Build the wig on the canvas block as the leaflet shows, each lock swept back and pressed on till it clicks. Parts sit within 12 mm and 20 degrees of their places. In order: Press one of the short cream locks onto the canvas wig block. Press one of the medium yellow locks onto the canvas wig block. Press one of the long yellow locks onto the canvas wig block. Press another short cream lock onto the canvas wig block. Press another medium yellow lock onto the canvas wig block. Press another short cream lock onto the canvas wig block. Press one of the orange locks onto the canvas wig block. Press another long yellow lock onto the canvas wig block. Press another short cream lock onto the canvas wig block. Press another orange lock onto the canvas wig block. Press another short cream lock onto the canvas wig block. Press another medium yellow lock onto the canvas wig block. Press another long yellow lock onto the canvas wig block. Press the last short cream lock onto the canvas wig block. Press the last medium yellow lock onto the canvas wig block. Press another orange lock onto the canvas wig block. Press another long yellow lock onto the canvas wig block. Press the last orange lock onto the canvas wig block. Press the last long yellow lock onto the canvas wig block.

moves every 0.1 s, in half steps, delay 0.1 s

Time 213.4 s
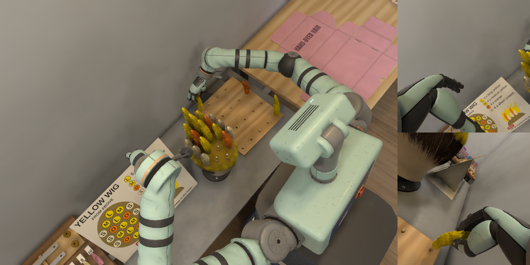C565 R467785419495600497420494441013t513528603i520553605m505554604e558748427 L447690312500600500579500439081t513510603i518411604m503410605e462687236

R533404462499494499500
R534406458499492499500
R534408455499490499500
R531408453496490499500e509448511
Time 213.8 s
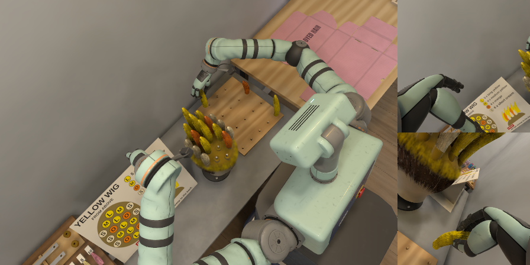C565 R474765410496600496423495436013t513528604i520553605m505554604e563739432 L447690312500600500579500439081t513510603i518411604m503410605e462687236

R531410450496490499500
R531410447497488497500
R531412444497488497500
R530412443497488500500
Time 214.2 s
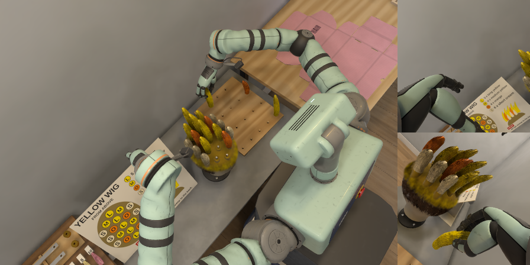C565 R481746399498600495428495431013t513528604i520553605m505554604e564727433 L447690312500600500579500439081t513510603i518411604m503410605e462687236

R526412441497488500500
R524414440496488499500
R523416436496488499500
R520418433497488497500
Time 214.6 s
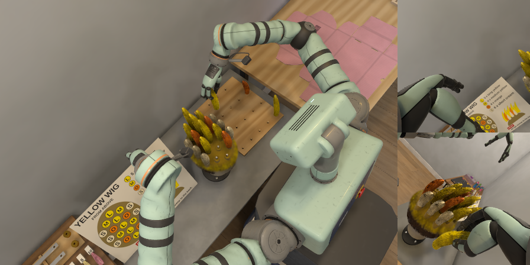C565 R487728386499600493435493425013t513528604i519553605m505554604e562717432 L447690312500600500579500439081t513510603i518411604m503410605e462687236

R517420430499488499500
R513422429497490500500
R508426425497490500500
R501432421497492500500
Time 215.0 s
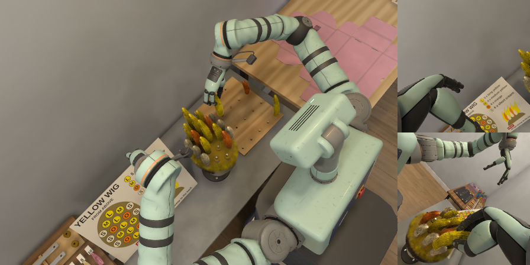C565 R489711370500600492441493420013t513528604i520553605m505554604e555705426 L447690312500600500579500439081t513510603i518411604m503410605e462687236

R492452412497492500500
R485480411499494499500
R484522432499496499500
R488554461499498501500
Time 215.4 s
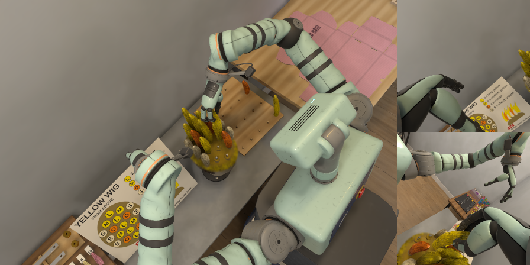C565 R487707352502600491445494417013t513528604i520553605m505554604e546700418 L447690311500600500579500439081t513510603i518411604m503410605e462687236

R497556483
R501542496
R503522500
hold
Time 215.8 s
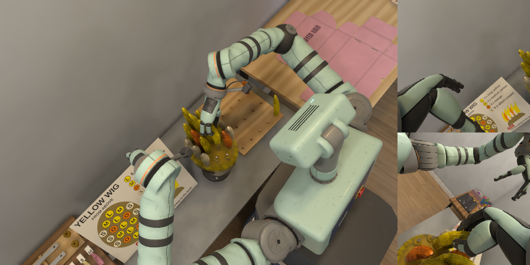C565 R486717350501600490445492417013t513528604i520553605m505554604e544706419 L447690312500600500579500439081t513510603i518411604m503410605e462687236

hold
hold
R504512501
R503528503497502500500
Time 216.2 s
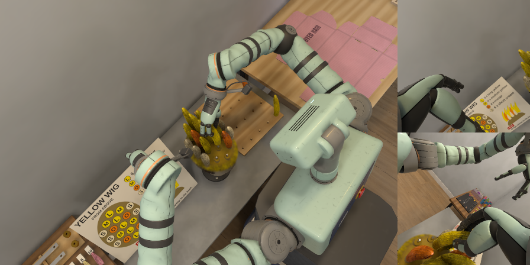C565 R486719350501600490445493417013t513528604i520553605m505554604e544707420 L447690311500600500579500439081t513510603i518411604m503410605e462687236

R503534503
R504532501499502501500
R504522501
R504514501
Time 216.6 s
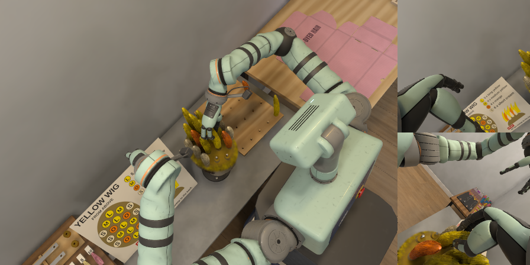C565 R486726350501599489444491418013t513528604i519553605m505554604e545712422 L447690312500600500579500439081t513510603i518411604m503410605e462687236

R503510500
R503508500
R503504500t501519492i499491497
hold
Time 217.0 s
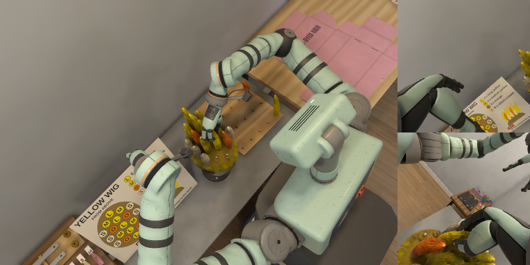C565 R486728350501599489444491418013t513528603i520553605m505554604e545714422 L447690312500600500579500439081t513510603i518411604m503410605e462687236

hold
hold
R503506500t502524489i498488496m499486494
R503514500t502525488i498487495
R503516500t502527487i498486495m499484493
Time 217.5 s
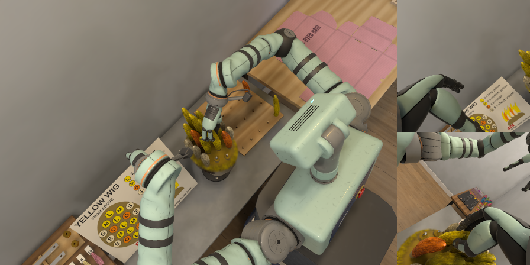C565 R486729350501599489444491418012t513529603i520553605m505554604e545715422 L447690312500600500579500439081t513510603i518411604m503410605e462687236

R503518500
R503522500
R503526500t504526488i497485495m501485494
hold
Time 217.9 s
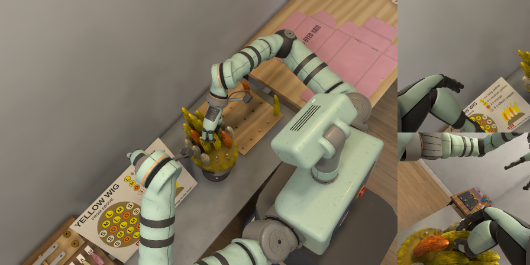C565 R486730350500599488444490418011t512529603i520552605m504554604e546716423 L447690312500600500579500439081t513510603i518411604m503410605e462687236

R501524499
hold
hold
R501506499t503525489i497486495
R501490499t503524490m499486495
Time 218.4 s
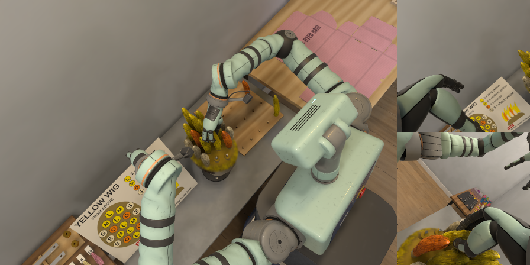C565 R486730351500599488444490418012t513529603i520553605m505554605e546716423 L447690312500600500579500439081t513510603i518411604m503410605e461688236

R503490497t503523490i498487495
R504492498500500500500t503523490i499488496m499488495
Rt502523490i499489496
Ri498490496
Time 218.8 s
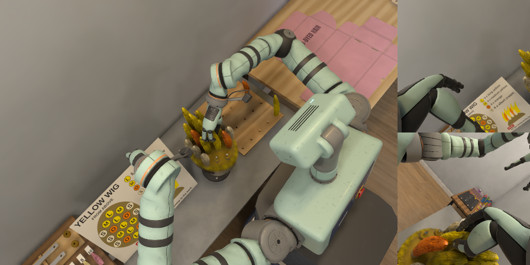C565 R486730350501599489444491418012t513528604i521551605m504553605e546715422 L447690312500600500579500439081t513510603i518411604m503410605e462687236

Rt501518494i498493498m500492497
Rt500506498i499498499m500497499
Rt500499500i500501500m500501500
Rt500499500i500502500
Rt500499500i500502500m500502500
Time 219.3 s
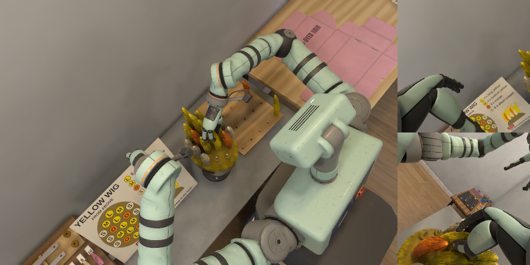C565 R486729350501599489444491418015t513525604i520552605m504555606e546715422 L447690312500600500579500439081t513510603i518411604m503410605e462687236

Rt500499500i500502500
R504496498t500498499i500503500m500502499
R510486496t500498499
R518476495t500497500i500502500m500501500
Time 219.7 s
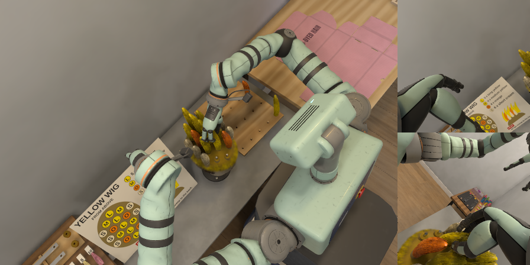C565 R486728350501599489444491418020t513524604i520555605m504557605e546714422 L447690312500600500579500439081t513510603i518411604m503410605e462687236

R531466502i500502500
R540464516m501500501
R543484547m501500500
R543508577t500497501i500503501m501502500
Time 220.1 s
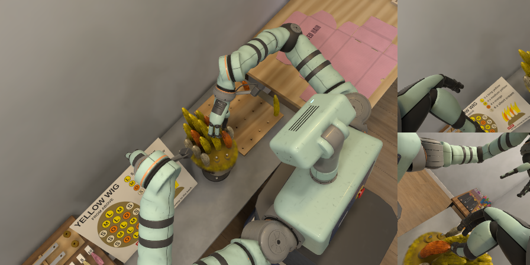C565 R494722354500599489444491418023t513521604i520557605m505557605e553711426 L447690311500600500579500439081t513510603i518411604m503410605e462687236

R537530591501498499500
R530542593504496498500t500498500i500502500
R526550589504496498500
R525552587504496498500
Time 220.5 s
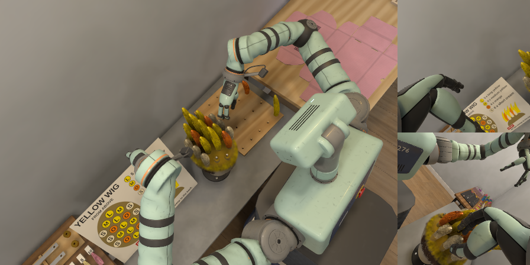C565 R500731375501600490445492417028t513519604i520559605m505559605e567719434 L447690312500600500579500439081t513510603i518411604m503410605e462687236

R523554586507496498500
R522556584507496498500
R522558584507496498500
R522558584
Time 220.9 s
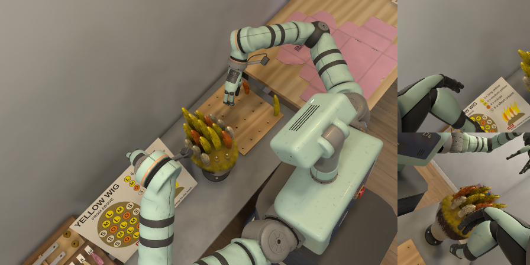C565 R504744394501600494448496415028t512519604i520559605m505559605e578727437 L447690312500600500579500439081t513510603i518411604m503410605e462687236

R522558582506496500500
R520560580507496498500
R519562579507496498500
R520562577507496498500
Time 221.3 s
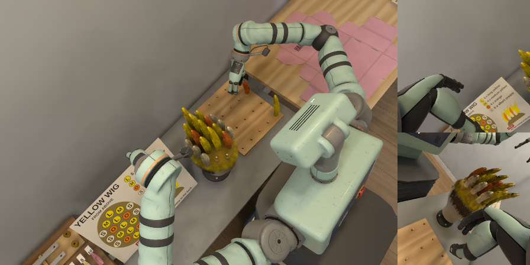C565 R507758412502600498450499413028t512519604i520559605m505559605e586733437 L447690312500600500579500439081t513510603i518411604m503410605e462687236

R521562576507498498500
R521562576506498500500
R521564576506496500500
R519566573506498500500
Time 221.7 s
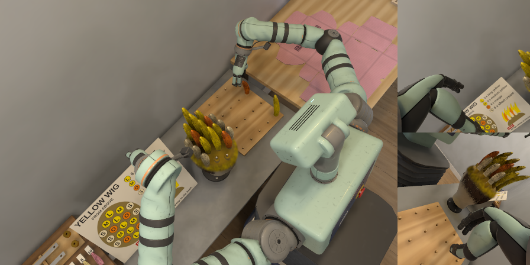C565 R511773430502600501452502412028t512519604i520559605m505559605e589739437 L447690312500600500579500439081t513510603i518411604m503410605e462687236

R517564566506498500500
R515556553
R511542535
R506530520
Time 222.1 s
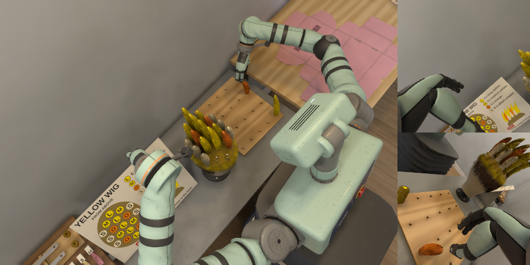C565 R514786442502600503453503412028t512519604i520559605m505559605e589744436 L447690312500600500579500439081t513510603i518411604m503410605e462687236

R503514508
hold
hold
hold
hold
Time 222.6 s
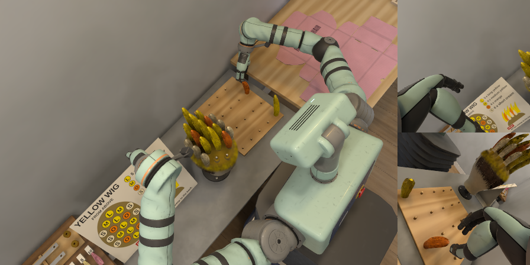C565 R514788444502600503453504412028t512519604i520559605m505559605e588745436 L447690312500600500579500439081t513510603i518411604m503410605e462687236

hold
R501512499
R503528500
R506548500
R508562497t500503500i500498500m500497500
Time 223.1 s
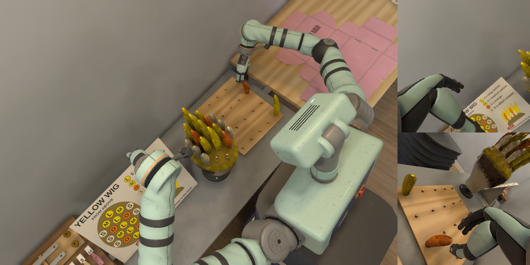C565 R515794444502600503453504412028t512519604i520559605m505559605e588749435 L447690312500600500579500439081t513510603i518411604m503410605e462687236

R511558494t500504500i499499500m500498500
R514544494t501511498i499495499m500495498
R511522494t500501500i499500500m500499500
Rt501508498i500496499m500495498
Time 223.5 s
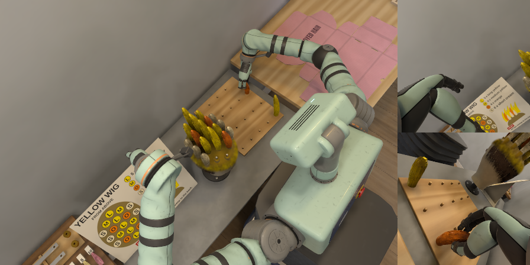C565 R517805443502600503453504412018t513526604i519556605m505555604e590754433 L447690312500600500579500439081t513510603i518411604m503410605e462687236

Rt501513496i500493499m499492498
Rt502517494i499491498m499491497
Rt501517494i499491498m500491497
R501494499t501518493i499490497m500490496
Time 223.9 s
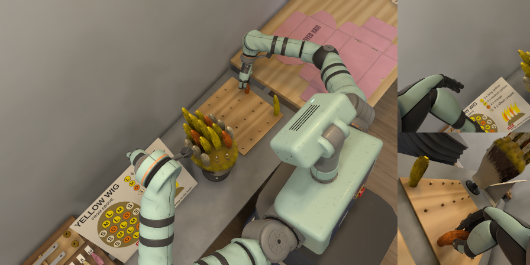C565 R517805443502600503453504412013t514528603i520554605m505553604e590754433 L447690312500600500579500439081t513510603i518411604m503410605e462687236

R501482499
R500464494t502519493i498490497m499489496
R497440486i498490497
R494422478
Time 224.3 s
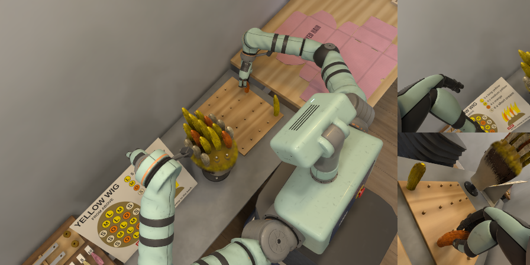C565 R517797442502600504453504412012t513528603i520553605m504553605e591750434 L447690312500600500579500439081t513510603i518411604m503410605e462687236

R489410465500502500500
R486406454500504500500
R483406445499504499500
R482408441499506499500
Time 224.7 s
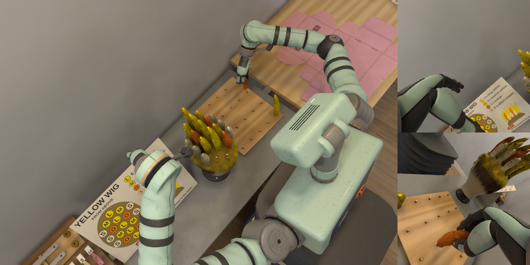C565 R514778432503600504451505413012t513528603i520553605m504552605e592741436 L447690312500600500579500439081t513510603i518411604m503410605e462687236

R482410438499506499500
R480412434497506500500
R479414433497508500500
R479416433497508500500
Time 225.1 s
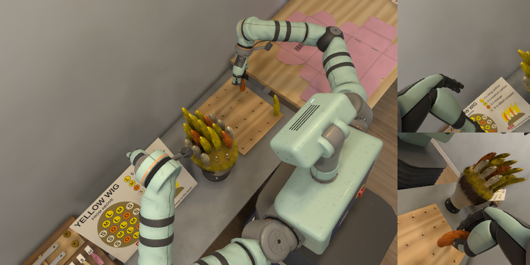C565 R509759418504600503446505416012t513528603i520553605m504552605e588732437 L447690312500600500579500439081t513510603i518411604m503410605e462687236

R477418431499508499500
R477420428499510499500
R477422426497510500500
R477424426497510500500t501520492i499489496m500489495
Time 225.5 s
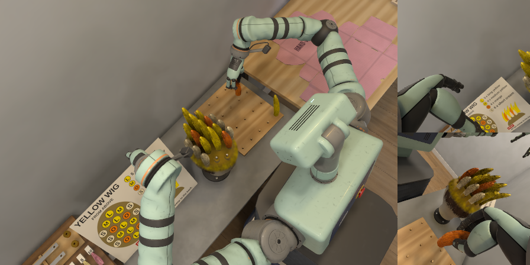C565 R504741403505600502441505420012t513528603i520553605m504552605e580722437 L447690312500600500579500439081t513510603i518411604m503410605e462687236

R477424426499510501500
R477426423500508500500
R476428421499508499500
R474430420497510500500
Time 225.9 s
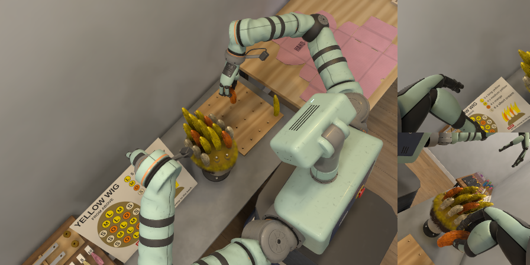C565 R499726386506600502435505424012t513528603i520553605m504552605e569711433 L447690312500600500579500439081t513510603i518411604m503410605e462687236

R474432420497510500500
R474436417497508500500
R474440414499508501500
R473448410499508501500
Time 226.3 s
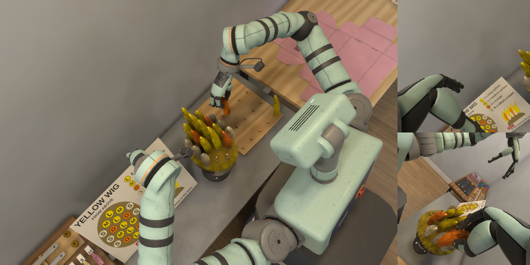C565 R493712367506600500430505429012t513528603i520553605m504552605e557699425 L447690312500600500579500439081t513510603i518411604m503410605e462687236

R471464406500508500500
R470484404499506501500
R474522417499506501500
R482558433499506501500
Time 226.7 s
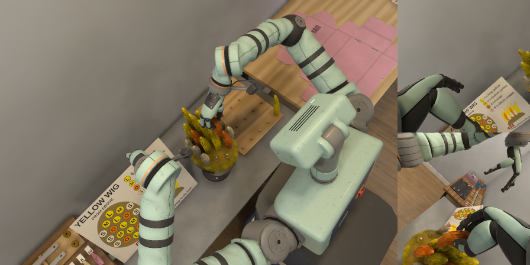C565 R487710347507600500426505432012t513528603i520553605m504552605e545692414 L447690311500600500579500439081t513510603i518411604m503410605e462687236

R489580456
R497584480
R501568493
R501546499
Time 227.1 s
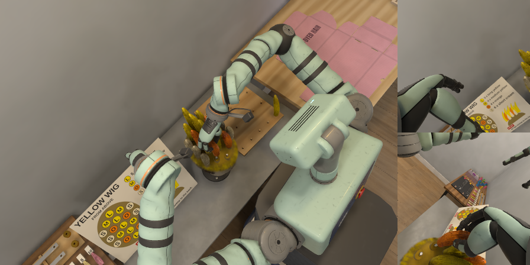C565 R485727340507600500426505433012t513528603i520553605m504552605e541700414 L447690312500600500579500439081t513510603i518411604m503410605e462687236

R503522500
hold
hold
hold
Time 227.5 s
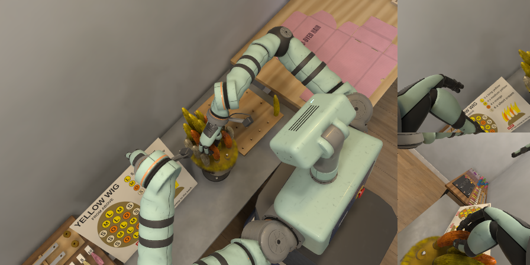C565 R485730340506600499426504433012t513528603i520553605m504552605e540702414 L447690312500600500579500439081t513510603i518411604m503410605e462687236

R504498501
hold
R503500500
R501502501499504499500
R503506503
R503508503499502501500
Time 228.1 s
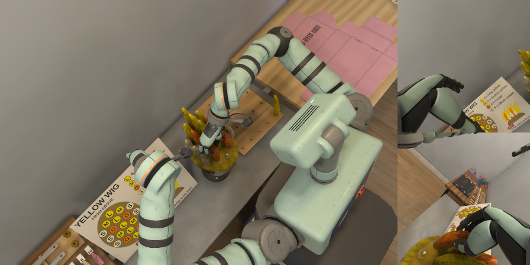C565 R485731340507600499424505435012t513528603i520553605m504552605e540703415 L447690312500600500579500439081t513510603i518411604m503410605e462687236

R503510500
R503510500
R503508500
hold
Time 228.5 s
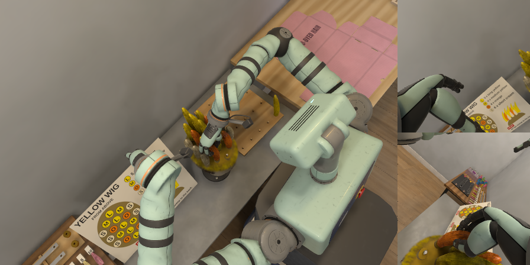C565 R485733340506600498424504435012t513528603i520553605m504552605e540705415 L447690312500600500579500439081t513510603i518411604m503410605e462687236

hold
Rt503519492i497489496
hold
R504502501t504525489i497486495m500486493
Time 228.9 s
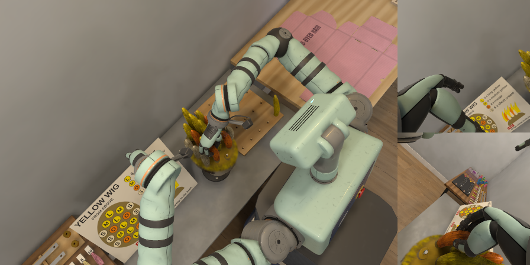C565 R485734340506600498424504435012t513528603i519553605m504552605e540705415 L447690312500600500579500439081t513510603i518411604m503410605e462687236

R504510501t503526488m500485493
R503514500t503527487i499485494m500485492
R503516500
R503522500
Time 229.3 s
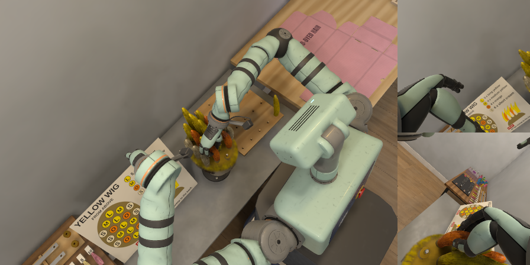C565 R485735340506600498424503435011t513528604i519553604m504552604e540706416 L447690312500600500579500439081t513510603i518411604m503410605e462687236

R503526500t503528487i498486495m501486494
R503528500
hold
hold
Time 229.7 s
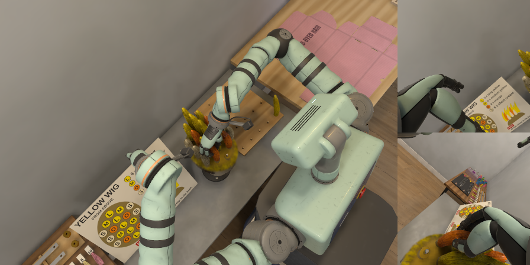C565 R484736341505600498424503435012t514528603i520553604m506552604e540707416 L447690312500600500579500439081t513510603i518411604m503410605e461687236

hold
R506506497
R506490497t502526489i498487496m499487495
R506488497t501524490i498488496
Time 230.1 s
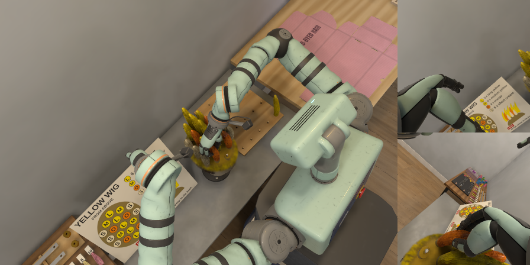C565 R485735341506600498424504435012t514528603i520553605m506553605e540706416 L447690312500600500579500439081t513510603i518411604m503410605e461688236

Rt501523490
Rm499487493
Rt502522490
Rt501517493i499491497m499490495
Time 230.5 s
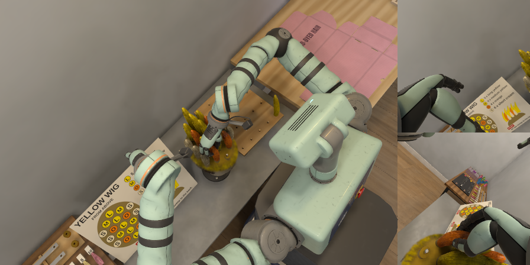C565 R485735340506600498424504435012t514528604i520553605m505552606e540705416 L447690312500600500579500439081t513510603i518411604m503410605e462687236

Rt500506498i500497499m500497498
Rt500499500i500501500m500501500
Ri500501500m501502500
Rt500498500i500502500m500502500
Ri500502500
Rt500497500i500503500m500502500
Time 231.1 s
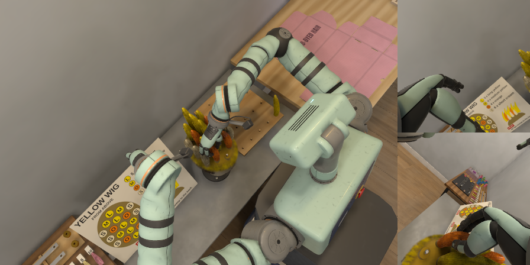C565 R485734340506600498424504435017t513526604i520555605m505556606e540705416 L447690312500600500579500439081t513510603i518411604m503410605e462687236

R513494493i500501500m500503500
R527490484m500502500
R544486486t500498500m500502500
R561484497
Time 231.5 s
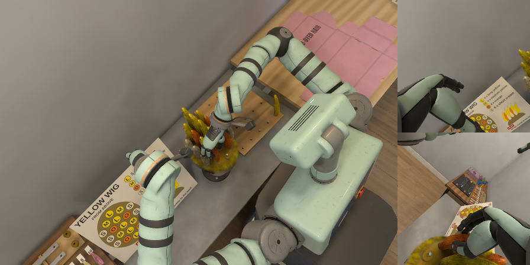C565 R488733338506600498424504435021t513523604i520556605m505558606e542703416 L447690312500600500579500439081t513510603i518411604m503410605e462687236

R573488528i500501500m500500499
R576494559500502500500t500497500i500503500m500501499
R571504579500504500500t500497501
R564512589500504500500
